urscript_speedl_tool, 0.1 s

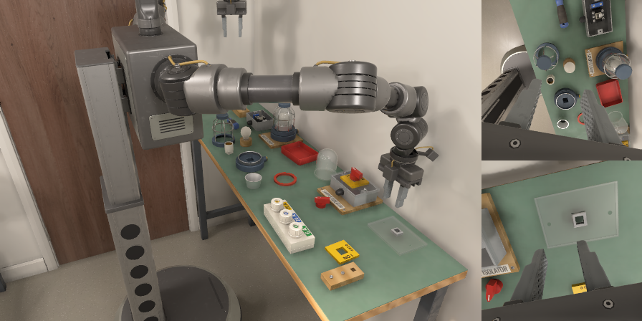R 421 618 842, 0 100 0, 40 0 -92, 37. L -37 288 1500, 0 100 0, 100 0 -8, 48. Base. Camera 1585, -1 50 87, 100 2 0

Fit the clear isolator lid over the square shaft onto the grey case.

speedl(in_tool([0.023, 0.088, 0.092, 0.09, -0.06, 0.08]), a=5) # right
rq_move(170) # right
speedl(in_tool([0.000, 0.000, 0.000, 0.00, 0.00, 0.00]), a=5) # left
rq_move(145) # left
set_base([0.000, 0.000, 0.00])
